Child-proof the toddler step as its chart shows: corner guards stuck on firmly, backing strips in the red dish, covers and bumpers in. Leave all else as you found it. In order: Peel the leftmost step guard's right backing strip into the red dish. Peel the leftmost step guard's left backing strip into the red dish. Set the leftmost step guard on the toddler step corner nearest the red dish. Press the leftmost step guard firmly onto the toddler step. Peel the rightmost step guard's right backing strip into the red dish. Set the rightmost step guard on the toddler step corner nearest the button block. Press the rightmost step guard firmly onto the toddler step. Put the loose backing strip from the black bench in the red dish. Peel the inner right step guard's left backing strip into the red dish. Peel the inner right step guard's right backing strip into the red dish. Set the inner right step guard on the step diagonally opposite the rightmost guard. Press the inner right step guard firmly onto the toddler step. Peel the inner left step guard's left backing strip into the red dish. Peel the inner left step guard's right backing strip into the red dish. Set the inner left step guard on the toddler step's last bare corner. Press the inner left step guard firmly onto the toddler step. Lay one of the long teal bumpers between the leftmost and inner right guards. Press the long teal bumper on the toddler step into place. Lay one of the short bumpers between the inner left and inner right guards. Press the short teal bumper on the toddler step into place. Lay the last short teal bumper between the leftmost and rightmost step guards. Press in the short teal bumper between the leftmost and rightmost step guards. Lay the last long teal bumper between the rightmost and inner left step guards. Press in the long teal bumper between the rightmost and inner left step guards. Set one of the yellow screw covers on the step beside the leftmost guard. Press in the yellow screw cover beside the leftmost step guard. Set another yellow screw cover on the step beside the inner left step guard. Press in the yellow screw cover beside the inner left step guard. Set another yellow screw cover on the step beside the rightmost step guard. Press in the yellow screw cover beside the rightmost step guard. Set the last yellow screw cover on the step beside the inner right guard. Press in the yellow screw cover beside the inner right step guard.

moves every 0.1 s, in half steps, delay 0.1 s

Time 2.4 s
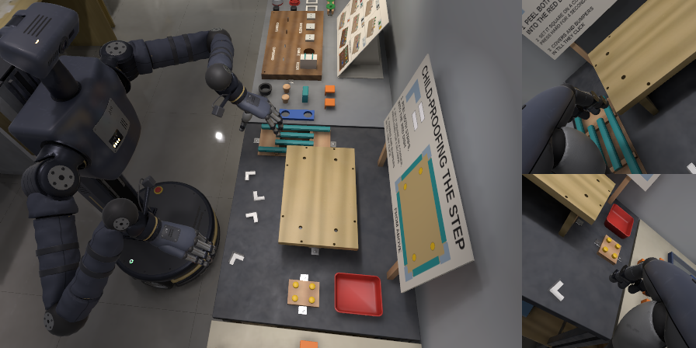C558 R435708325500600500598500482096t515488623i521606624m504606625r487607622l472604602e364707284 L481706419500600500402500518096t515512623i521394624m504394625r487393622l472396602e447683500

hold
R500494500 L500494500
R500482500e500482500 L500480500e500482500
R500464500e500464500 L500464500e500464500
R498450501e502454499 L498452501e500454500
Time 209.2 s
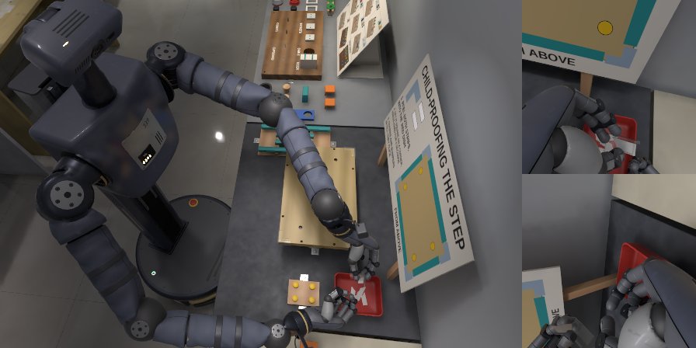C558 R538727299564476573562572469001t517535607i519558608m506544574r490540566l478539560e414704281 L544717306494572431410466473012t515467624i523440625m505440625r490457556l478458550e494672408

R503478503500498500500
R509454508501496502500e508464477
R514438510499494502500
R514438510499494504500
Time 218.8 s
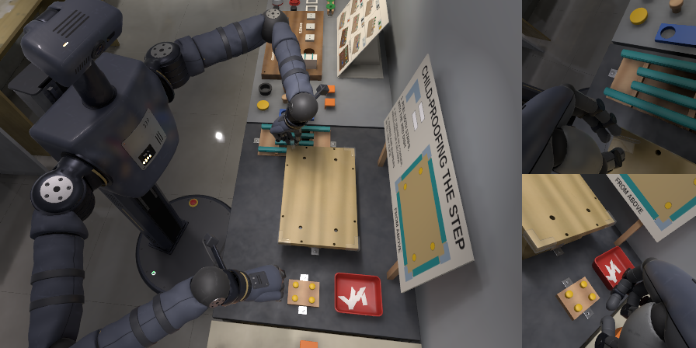C558 R484707299500600500595500531001t517535606i519558608m506544574r490540566l478539560e390667255 L506714414517598486567478429012t516467624i523440625m506440625r490457556l478458550e495653474

L491518513498520513500
L497508503
hold
hold
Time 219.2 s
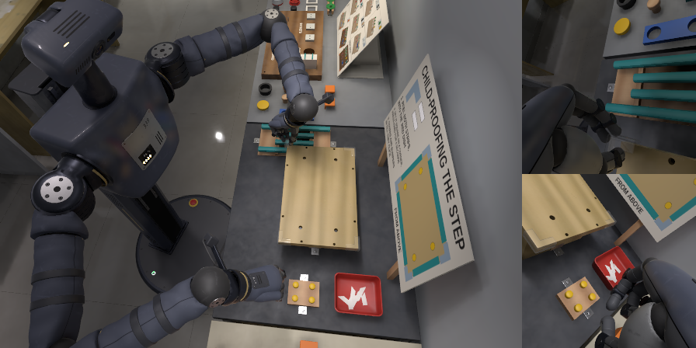C558 R484707299500600500595500531001t517535606i519558608m506544574r490540566l478539560e390667255 L503718417503598482555484418012t516467624i523440625m506440625r490457556l478458550e494655477

hold
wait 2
R498502501
hold
hold
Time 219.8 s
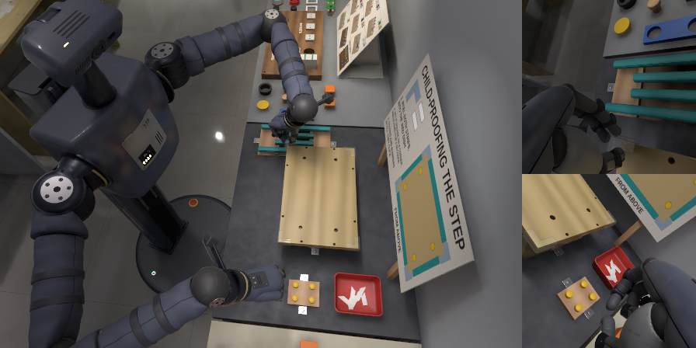C558 R484707299500600500595500531001t517535606i519558608m506544574r490540566l478539560e390668255 L503718417503598482555484418012t516467624i523440625m506440625r490457556l478458550e494655476

hold
L502512499499498504500
L503524497500496508500
L505524494
L506514492501498502500t501487496i499507498m500506497
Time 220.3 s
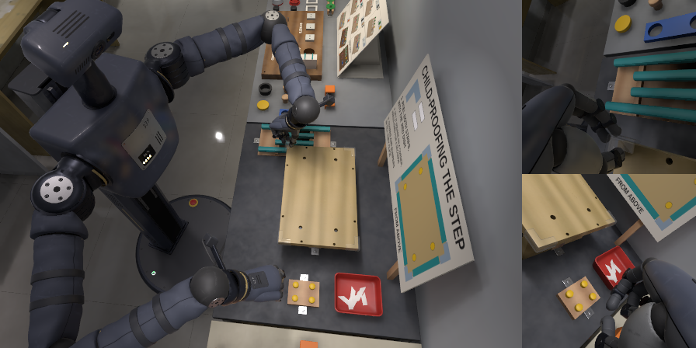C558 R484707299500600500595500531001t517535606i519558608m506544574r490540566l478539560e390668255 L504720416500598482557485419012t516467624i523440625m506440625r490457556l478458550e494656476

L505504494498500499500t500496499i500502499m500502499
L503500497494500495500t500501500i500499500m500499500
L502502499492500494500t500503500i499499500m500499500
L502502499492500494500t500504500i499498500m500498500
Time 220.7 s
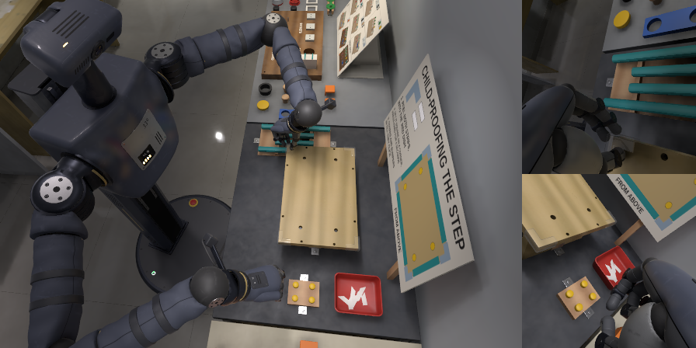C558 R484707299500600500595500531001t517535606i519558608m506544574r490540566l478539560e390668255 L504722415501598481557484420014t516467624i524438625m506438625r490457556l478458550e495657475

L501502498491500492500t500505500i499497500m500497500
L501504498488500489500t500505500i500496500m500496500r500502504l500502504
L502504499484500488500i500496500m500496500l500501503
L502504499484500488500i500497500m500497500r500502507l501502506
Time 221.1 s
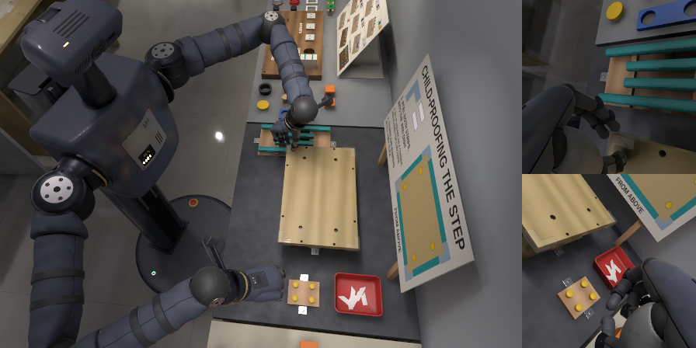C558 R484708298500600500595500531001t517535606i519558608m506544574r490540566l478539560e390668255 L505723415507596473556474421025t516473624i524433625m506433625r490458558l478459552e492658480

L500502500489500493500l501501503
L500502500l500500502
Lm501500500r500500502l500500502
Lr500500502
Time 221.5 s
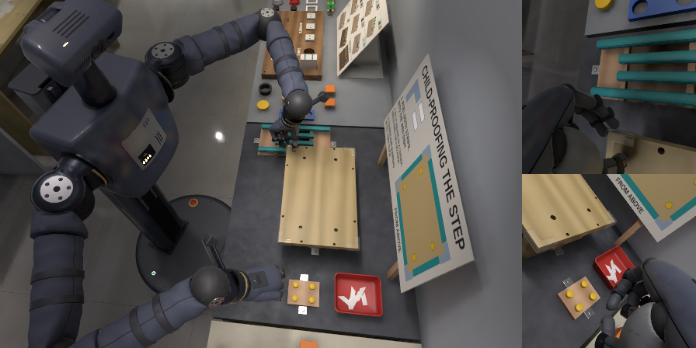C558 R484707299500600500595500531001t517535606i519558608m506544574r490540566l478539560e390668255 L505723414511594467555466423029t515474624i524430625m506431625r490459563l478461556e490658483

Li499501500m501501500r500500502
Lr500500502l501500502
L502502501t500505501i499497500m500497500
L501500504m500496500r500501501
L496498507502498499500i500496499
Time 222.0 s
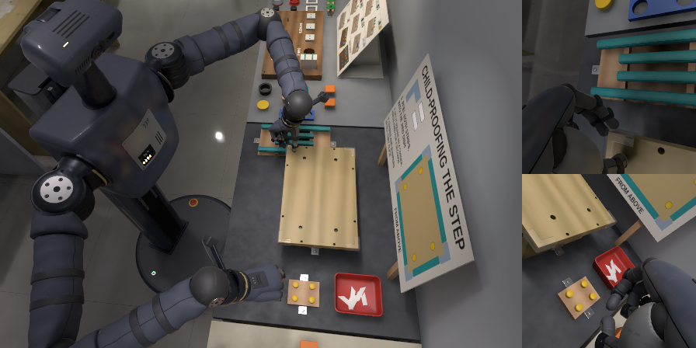C558 R484707299500600500595500531001t517535606i519558608m506544574r490540566l478539560e390668255 L505723414511594467555466423030t515474624i523430626m507430625r490459566l479461559e490658483

L491490505509498501500i501499500m500498500
L487482504516496505500t500496500i501504500m500504500
L482480510526494509500i500504500m500505500
L479484519532494509500i500505500m500505500
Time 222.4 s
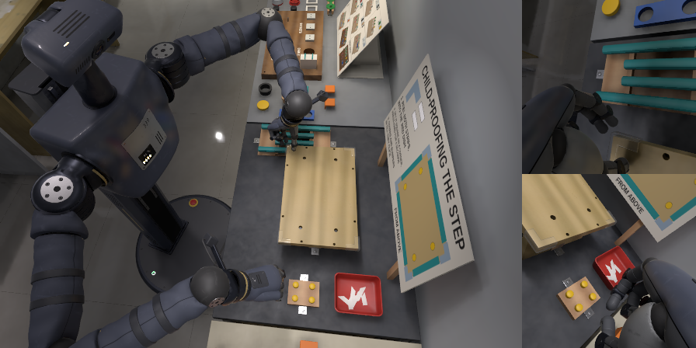C558 R484707299500600500595500531001t517535606i519558608m506544574r490540566l478539560e390668255 L503721416510596473557472422036t515478625i524427625m507427625r490460566l479461559e491657481

L481494519530494510500t500491498i499503499m500503499r500500499e518488469
L485504513521496508500t499500499i500502500m500501500r500499500e514488477
L494506506511498503500e505492484
Lt500504501
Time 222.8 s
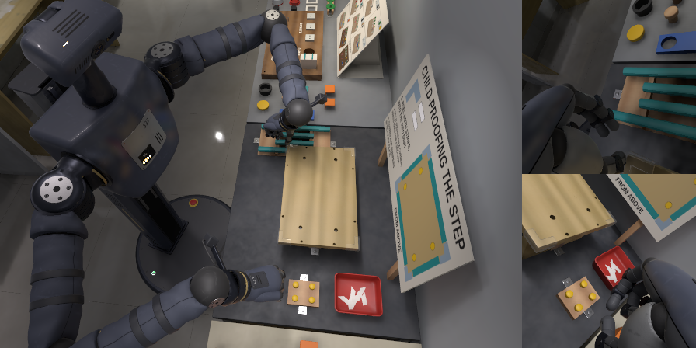C558 R484707299500600500595500531001t517535606i519558608m506544574r490540566l478539560e390667255 L499720420504600494561493421025t515471624i523432625m507432625r490460566l479461559e495655475

hold
hold
L498504501501500502500
L498510501
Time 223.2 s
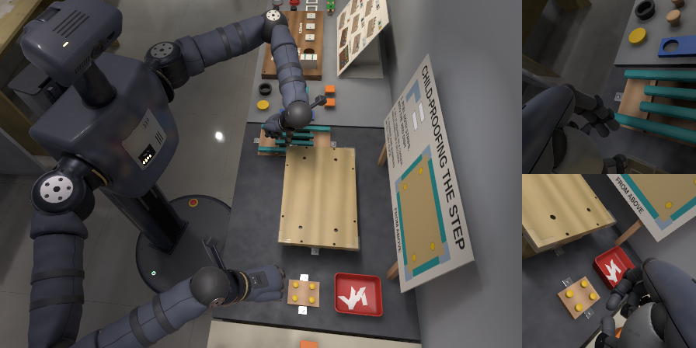C558 R484707299500600500595500531001t517535606i519558608m506544574r490540566l478539560e390667255 L499720420505600495561493421028t515474625i524432625m507432625r490459566l479461560e495655475

L500512500r500501500
L501510498
L502510499
hold
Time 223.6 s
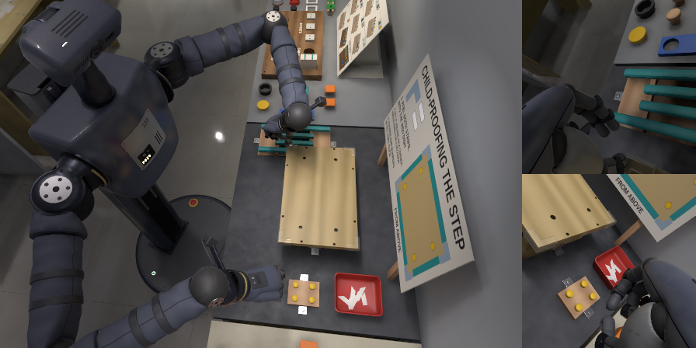C558 R484707298500600500595500531001t517535606i519558608m506544574r490540566l478539560e390667255 L499721420505600495561493421026t516473624i524432625m507432625r490460566l479461560e495655474

hold
L502526499t500502500
L501540498
L500542500t500504501
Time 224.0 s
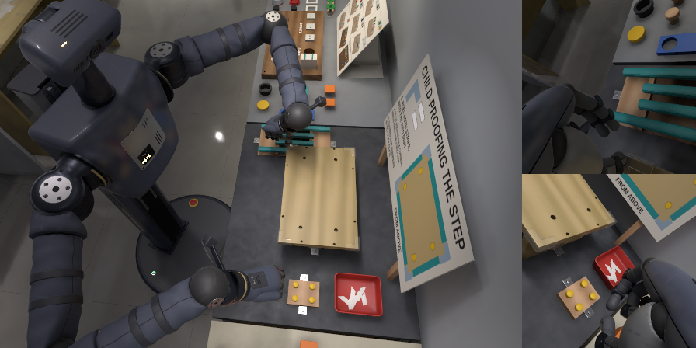C558 R484707298500600500595500531001t517535606i519558608m506544574r490540566l478539560e390667255 L499722420506600494561492421025t515471623i524432625m507432625r490460566l479461560e495655474

hold
Lt498506503
Lt497507503
hold
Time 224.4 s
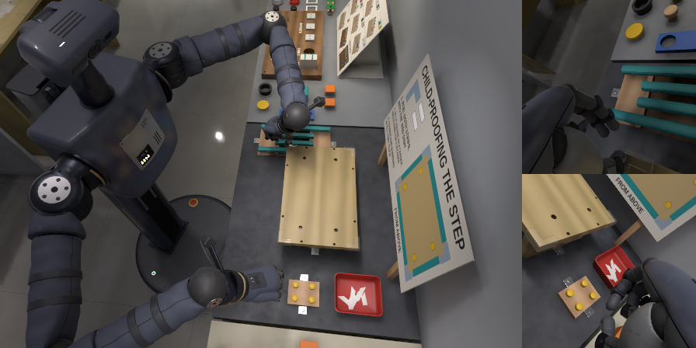C558 R483707298500600500595500531001t517535606i519558608m506544574r490540566l478539560e390667255 L499722419507599493561490421024t516471622i524432625m507432625r490460566l479461560e495656475

Rt500497504i499505505m500499504 Lt497508503
Rt500485514i497519515m499503521 L503540503t497509503
Rt500469518i499535517m498524543
Rt499463513i505537510m499550546 Lt497510504
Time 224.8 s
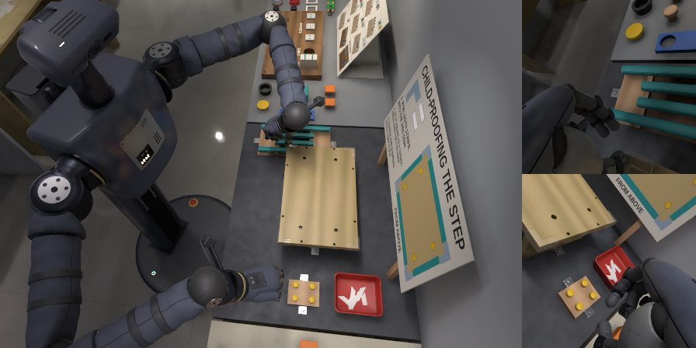C558 R483707298500600500595500531026t518521620i516578623m505547596r490540566l478539560e390667255 L499722419508599493561490421024t516471623i524432625m507432625r490460566l479461560e495656475

Rt500468503i504526501m500557529 Lt497511504
Rt499484499i506513498m502540509 Lt496512504
Rt498492499m502520500 Lt496513503
Ri503503499 Lt496513502
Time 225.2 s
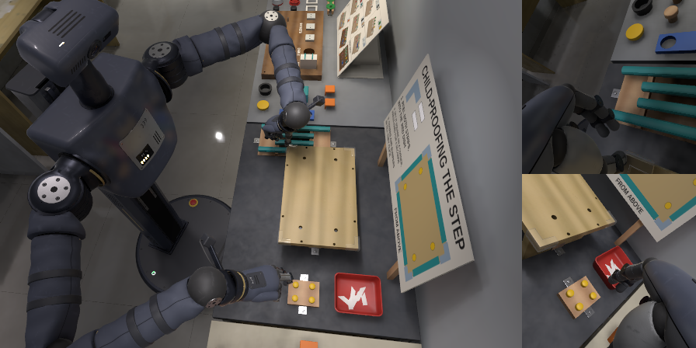C558 R483707299500600500595500531096t517492624i522604625m506602626r490540566l478539560e390667255 L499721420508599493561489421024t516471625i524432625m507432625r490460566l479461560e495656475

Rt499497500 Lt496514501
Rt500502501i500499501m500500499
R518516505500498500500t500512501i500487502m500491500 Lt496514501
R533534513500496500500t500514501i500484501m500488500 Lt496514502
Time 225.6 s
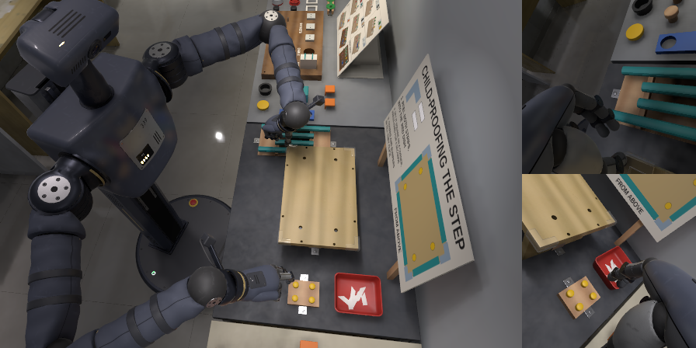C558 R483707299501600500595499531096t515490624i524605624m506606625r490540566l478539560e390667255 L499722420508599493561489422025t515472624i524432625m507432625r490460566l479461560e495656475

R553564523501494502500t500512500m500488500 Lt496514502
R572590530501492502500i500491499m500488500 Lt496514502
R576608535500492500500i500488500m500488500e568544531
R571616533498492501500t500502498i500487500m500488500 Lt496515502
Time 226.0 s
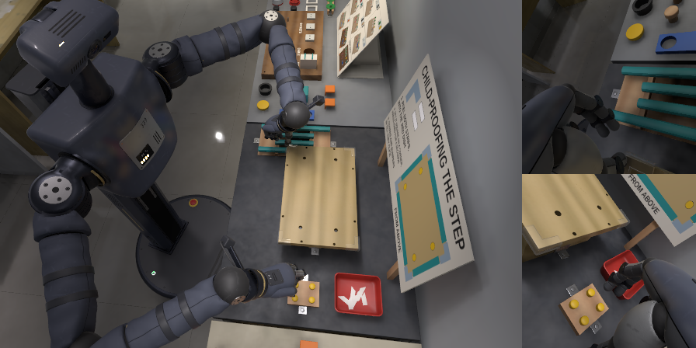C558 R494722304500600501594500535069t515505625i524587625m506590625r490540566l478539560e399673259 L499722420508599493561489422026t515472624i524432625m507432625r490460566l479461560e495656475

R556606525498494501500t500510500i500487500m500488500
R536586514500496500500t500512500i500488500m500488500
R520554504t500512500i500490500m500488500
R511526501t500510500i500495500m500493500
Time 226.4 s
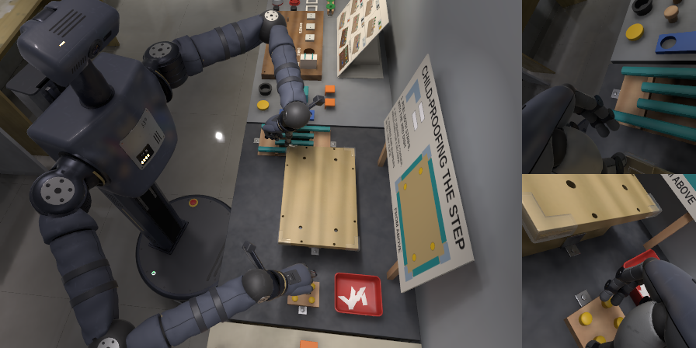C558 R503741308500600500592500539044t515514625i524571625m506575625r490540566l478539560e409683265 L499722420508599493561489421026t515472624i524432625m507432625r490460566l479461560e495656475

Rt500510500i500497500m500495500 Lt496516502
R506504500t499500500i500499500m500499500
Rt500503499i500496499m500495499r500500499l501500498
Rt500504500i500499500m500498500r499500500l501500500
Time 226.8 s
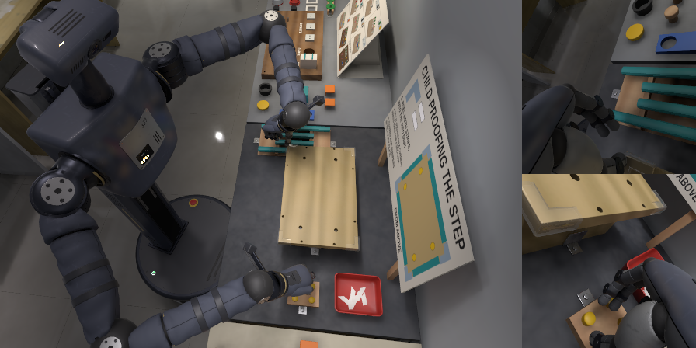C558 R503742309500600500592500539031t515521624i524566625m506568625r491540566l479539560e410684266 L499722420508599493561490422026t515473624i524432625m507432625r490460566l479461560e495656475

Rt500505500i500499500
R510506499t500507499i499498500m500498499r500501498l500500498 Lt496516502
R514508498t500501500i500501500m500499500r500500501l499500500
Rt500501500m500501500r500500501l500500501
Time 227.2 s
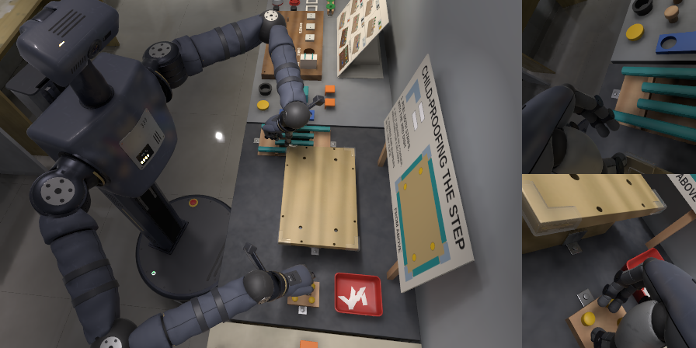C558 R503742308500600500592500539022t515527624i523564625m506565625r490540565l479539559e410684266 L499722420508599493561490422026t515473624i524432625m507432625r490460566l479461560e495656475

Rm500501501l500500501
hold
hold
R506526505 Lt496517502
R505544509
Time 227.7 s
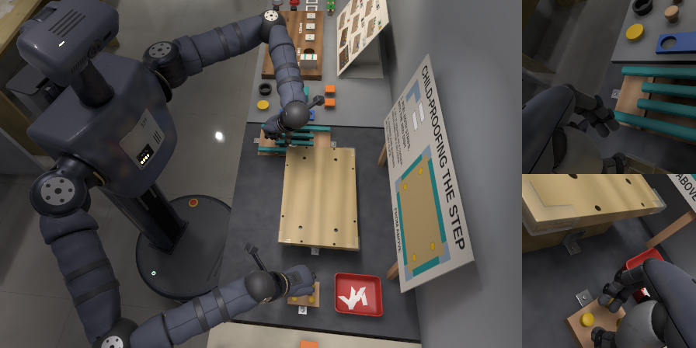C558 R504743308500600500592500539024t515527624i524566625m506566626r490540566l478539560e410684266 L499722420508599493561490422026t515473624i524432625m507432625r490460566l479461560e495656475

R505548509
R507538502
R506526500
hold
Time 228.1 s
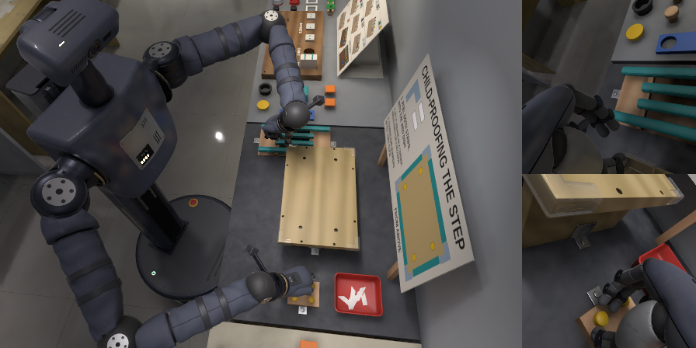C558 R503750310500600500592500539024t515527624i524566625m506566626r490540566l478539559e411688268 L499722420508599493561490422026t515473624i524432625m507432625r490460566l479461560e495656475

Rm500501500
Rt500504500i500497500m500496500
Rt500505500i500496500m500495500
Ri500496500m500495500
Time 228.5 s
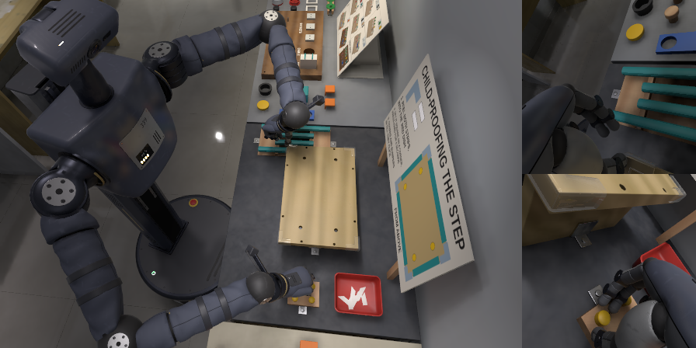C558 R503751310500600500592500539022t515527624i524565625m506564625r490540566l478539559e411688268 L499722420508599493561490422027t515473624i524432625m507432625r490460566l479461560e495656475

Rt500506500i500496500m500496500
Rt500506500i500496500
Rt500503499i499500500m500499500
Rt501512497i499496499m500495498r500500498l501500499
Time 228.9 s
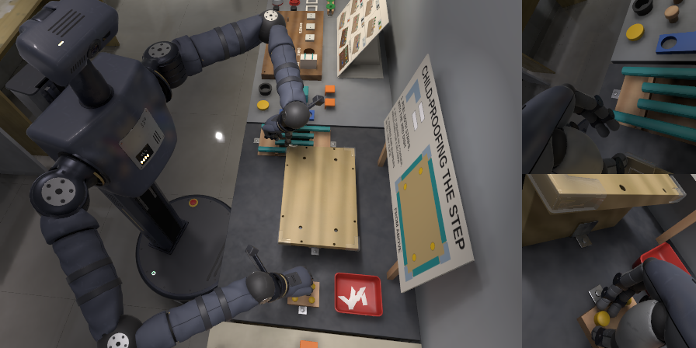C558 R503750310500600500592500539016t515528625i524560625m506559626r490540566l478539559e411688268 L499722420508599493561489422027t515473624i524432625m507432625r490460566l479461560e495656475

Rt502520494i499493498m500492497r500500497l501500497
Rt502524493i499490497m499490496r500500497 Lt495517501
Rt502520493m499490496r500500497l501500497
Rr500500497l501501498
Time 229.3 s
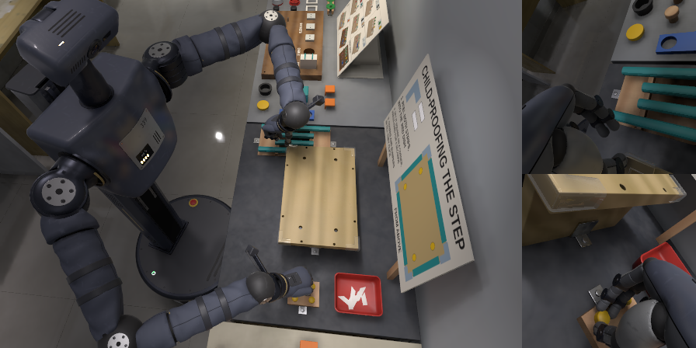C558 R503751310500600500592500539009t515534624i524558625m506558625r490540563l479539557e411688268 L499722420508599493561490422027t515474624i524432625m507432625r490460566l479461560e495656475

Rt501516495i499493498m500491496r500500497l501501498 Lt495516502
Rt501513496i499494498m500493497r500500497l500500498
Rt501511496i499495498m500494497l500500498 Lt495515503
Rt500509498i499496499m500495498r500501497l500500498
Rt500507498i499498499m500496498l500501498 L503536497
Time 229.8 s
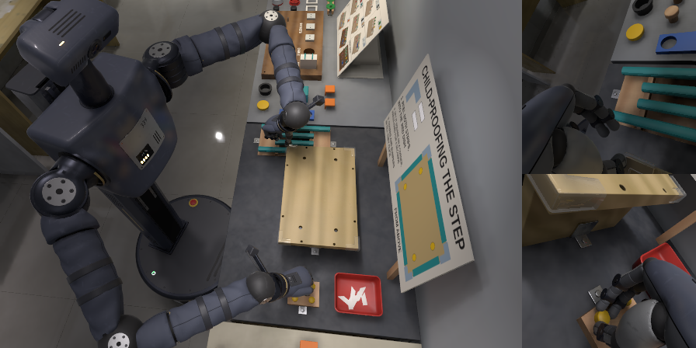C558 R503751310501600500592500539009t515534624i524558625m506558625r490540560l479540554e411688268 L499722420508599493561490422027t515474623i524432625m507432625r490460566l479461560e495656475

Ri499497499m500495498r500501498 L502518499t496515502
Rt500507498r500501498l500501499 L502494501502498508500t497507502i500501500m500501500
Rl500501499 L504472507495488506500t500498500i500502500m500503500
Rt500510497r500501499 L501456518488472502500t503481496i499506499m499507498r500499498l500500498
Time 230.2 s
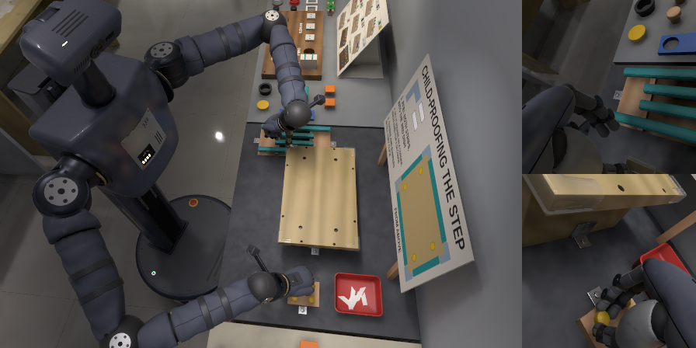C558 R504751310500600500592500539011t516531625i523558625m506556625r490541557l478541552e411688268 L499719421505600492564490424033t513481626i524433625m507433625r490460566l479461560e494655477

Rt499511497r499502499 L499472532479450500500t502492499i500500501m499500500r500499500l500501500e455490577
Rt498512497i499496499 L502500539471432502500i500499500m500498500e438500590
Rt498513497m500495498 L505520542475422506500t500504501r500500501l500500501
Rt499513496i499495498 L506526540480420508500
